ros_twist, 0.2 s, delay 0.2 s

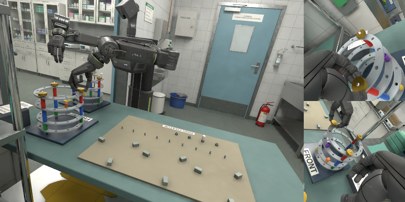R 558 54 259, 0 0 -100, 62 78 0, 30, tips 13 18 105, 20 61 105, 5 61 105, -8 34 55, -18 33 50. L 589 313 186, 4 0 -100, -76 64 -3, 22, tips 13 -22 105, 20 -57 106, 5 -55 105, -9 -36 47, -18 -35 43. Base. Camera 925 946 400, -74 -58 -33, -65 75 13

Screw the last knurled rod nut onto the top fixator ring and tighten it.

right_twist: {linear: {x: 0.000, y: 0.000, z: 0.000}, angular: {x: 0.00, y: 0.00, z: 0.00}}
right_gripper: {position: 0.030}
right_thumb: {thumb_x: 0.000, thumb_y: 0.000, thumb_z: 0.000}
right_index: {index_x: 0.000, index_y: 0.000, index_z: 0.000}
right_middle: {middle_x: 0.000, middle_y: 0.000, middle_z: 0.000}
right_ring: {ring_x: 0.000, ring_y: 0.000, ring_z: 0.000}
right_little: {little_x: 0.000, little_y: 0.000, little_z: 0.000}
left_twist: {linear: {x: 0.037, y: -0.005, z: 0.007}, angular: {x: -0.17, y: -0.11, z: -0.04}}
left_gripper: {position: 0.037}
left_thumb: {thumb_x: -0.001, thumb_y: 0.038, thumb_z: -0.004}
left_index: {index_x: 0.000, index_y: -0.038, index_z: 0.000}
left_middle: {middle_x: 0.000, middle_y: -0.033, middle_z: -0.001}
left_ring: {ring_x: 0.001, ring_y: 0.006, ring_z: 0.016}
left_little: {little_x: -0.002, little_y: 0.000, little_z: 0.010}
cmd_vel: {linear: {x: 0.000, y: 0.000}, angular: {z: 0.00}}
